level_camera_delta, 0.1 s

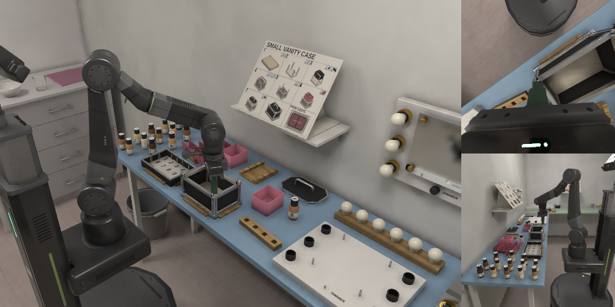R -54 789 1124, 1 100 -1, -22 1 98, 0. Base. Camera 908, 0 50 87, 100 0 0

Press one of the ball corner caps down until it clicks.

R498511500500500501501 B500500500
